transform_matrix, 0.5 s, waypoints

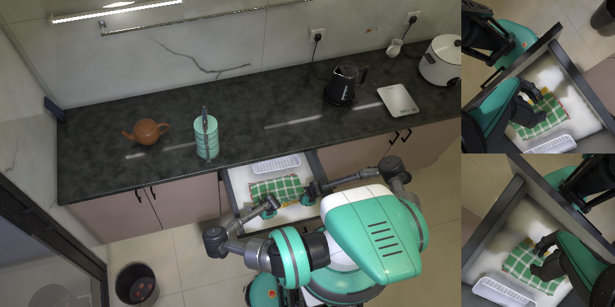R 421 -98 819, 76 0 -65, -65 0 -76, 22, tips 15 28 124, 24 65 125, 7 66 125, -10 40 66, -21 39 60. L 399 149 848, 77 0 -64, 64 0 77, 23, tips 15 -28 124, 24 -66 125, 6 -65 125, -10 -41 66, -21 -39 59. Base. Camera -264 460 2518, 50 -12 -85, -25 -97 -1
right matrix: 0.001 -0.651 0.759 0.421 -1.000 -0.003 -0.001 -0.098 0.003 -0.759 -0.651 0.819; gripper: 0.022; thumb: 0.015 0.028 0.124; index: 0.024 0.065 0.125; middle: 0.007 0.066 0.125; ring: -0.010 0.040 0.066; little: -0.021 0.039 0.060
left matrix: 0.004 0.643 0.766 0.399 1.000 -0.001 -0.005 0.149 -0.003 0.766 -0.643 0.848; gripper: 0.023; thumb: 0.015 -0.028 0.124; index: 0.024 -0.066 0.125; middle: 0.006 -0.065 0.125; ring: -0.010 -0.041 0.066; little: -0.021 -0.039 0.059
base: 0.000 0.000 0.000

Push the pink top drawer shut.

right matrix: 0.000 -0.622 0.783 0.420 -1.000 -0.003 -0.002 -0.100 0.004 -0.783 -0.622 0.843; middle: 0.006 0.066 0.125; little: -0.021 0.039 0.059
left matrix: 0.001 0.586 0.810 0.335 1.000 0.002 -0.003 0.208 -0.003 0.810 -0.586 0.868; thumb: 0.015 -0.027 0.124
